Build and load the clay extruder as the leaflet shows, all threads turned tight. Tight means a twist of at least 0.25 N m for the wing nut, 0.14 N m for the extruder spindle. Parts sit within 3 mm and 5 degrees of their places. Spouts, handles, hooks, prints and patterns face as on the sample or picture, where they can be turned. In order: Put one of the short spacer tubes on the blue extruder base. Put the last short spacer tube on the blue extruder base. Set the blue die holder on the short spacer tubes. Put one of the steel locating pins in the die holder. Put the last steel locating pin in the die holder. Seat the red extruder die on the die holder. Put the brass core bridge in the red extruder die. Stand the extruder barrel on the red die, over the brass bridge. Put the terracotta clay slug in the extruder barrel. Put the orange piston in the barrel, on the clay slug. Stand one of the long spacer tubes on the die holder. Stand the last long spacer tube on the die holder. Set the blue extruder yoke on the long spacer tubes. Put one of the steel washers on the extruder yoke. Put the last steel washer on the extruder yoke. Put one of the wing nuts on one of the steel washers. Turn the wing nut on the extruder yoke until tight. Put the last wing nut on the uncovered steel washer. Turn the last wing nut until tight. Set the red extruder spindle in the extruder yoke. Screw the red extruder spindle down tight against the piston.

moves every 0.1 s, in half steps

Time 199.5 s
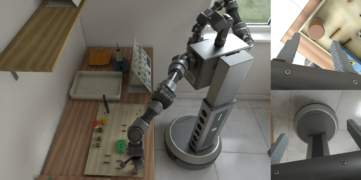C548 R618770610500600500592500539110e666671634 L494795367499600500458500591057e531702419

L496528499
L496540499
L496546499501500498500
L496538501
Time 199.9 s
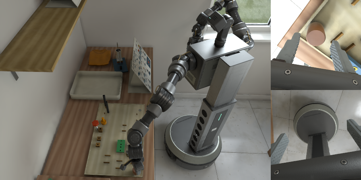C548 R618770609500600500592500539110e666671634 L494802367500600500458500591057e529708419

L498524501
L502510499
hold
hold
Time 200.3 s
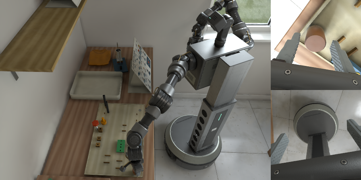C548 R618770609500600500592500539110e666671634 L494805367500600500458500591057e528711419

hold
hold
L500500500500500500497
L500500500500500500496
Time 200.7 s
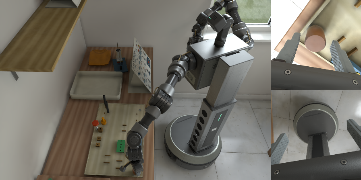C548 R618770609500600500592500539110e666671634 L493805367500600500458500591056e528711419

hold
L500500500500500500497
hold
L500500500500500500497
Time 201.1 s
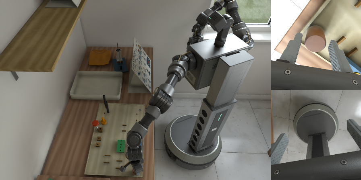C548 R618770609500600500592500539110e666671634 L493805367500600500458500591050e528711419

hold
L502500501500500500497
hold
L500498500500500500497
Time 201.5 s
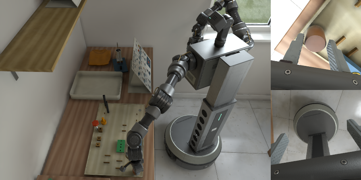C548 R618770609500600500592500539110e666671634 L494805367500600500458500591044e528711419

hold
L500500500500500500497
hold
L500500500500500500497
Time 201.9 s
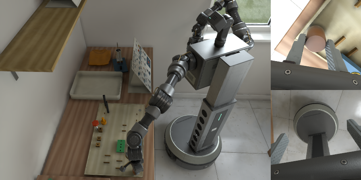C548 R618770609500600500592500539110e666671634 L493805367500600500458500591038e528711419

hold
hold
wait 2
L501486502
L500472508
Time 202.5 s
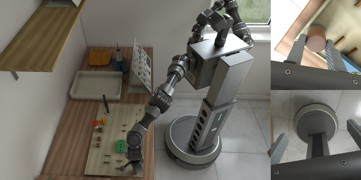C548 R618770609500600500592500539110e666671634 L493805367500600500458500591037e528711419

L496456528
L489448551
L483450576
L481462592500502500500
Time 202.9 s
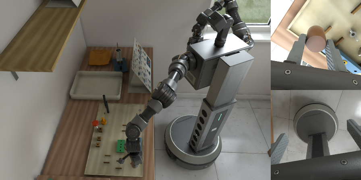C548 R618770609500600500592500539110e666671634 L491796376500600500458500591037e532698420

L478476600
L478484602
L478492602
L478496602
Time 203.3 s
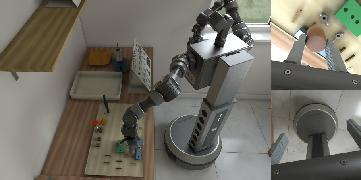C548 R618770609500600500592500539110e666671634 L487792396500600499459501591037e535689421

L478500600e499492504
L479504592
L486508569
L491508543502502501500
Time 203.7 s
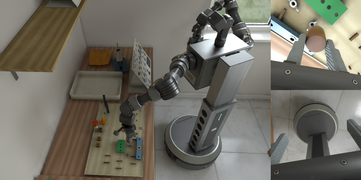C548 R618770610500600500592500539110e667671634 L483793414500600499459501591037e534688422

L496506520
hold
hold
hold
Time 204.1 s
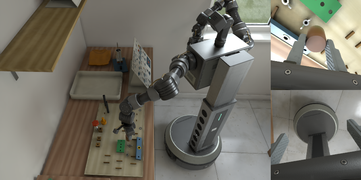C548 R618770609500600500592500539110e667671634 L482794416500600500460500591037e534688422

B503500495
B512500481
B525499461
L497498510 B534498445
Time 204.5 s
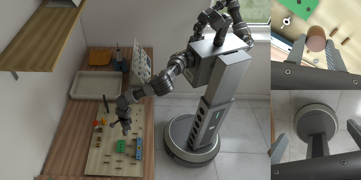C548 R622769615500600501595500532110e670671637 L474794432500600501466499594037e528688431

R501506513 L496496516 B536498441
B531498449
B521499464
B508499484
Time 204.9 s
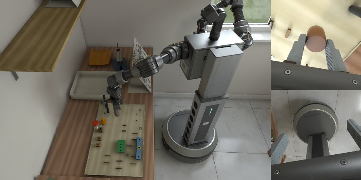C548 R631771629500600499598500520110e683671643 L461793466500600499478501598037e513688460

R499494490 L504500484
hold
L500500498
hold
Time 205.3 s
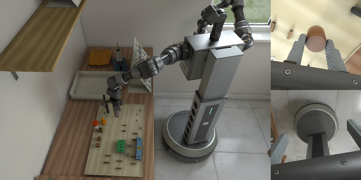C548 R631770628500600500598500520110e684671642 L461794464500600500478500598037e513688460

hold
hold
hold
hold
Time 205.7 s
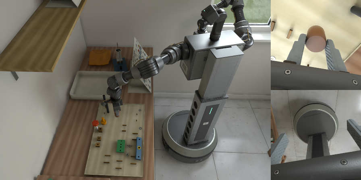C548 R631770628500600500598500520110e683671643 L461794464500600500478500598037e513688460

hold
hold
L501484508 B500500500
L500470518
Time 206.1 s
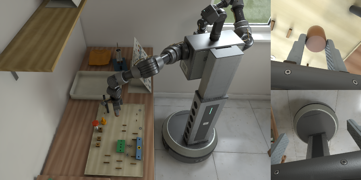C548 R631770628500600500598500520110e683671643 L461792465500600500478500598037e513687460

L500450544
L499440572
L499434592
L498438600
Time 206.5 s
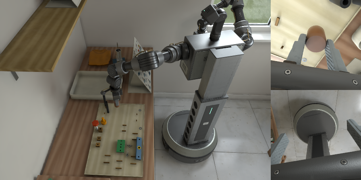C548 R631770628500600500598500520110e683671643 L461780479500600500478500598037e513679464

L498444602
L497448606
L497450606500502500500
L497450608e474478540
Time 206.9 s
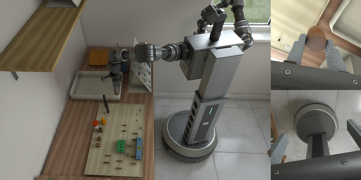C548 R631770628500600500598500520110e683671643 L460770500500600499479501598037e509672472

L497454608
L497454608
L497456606
L497458608
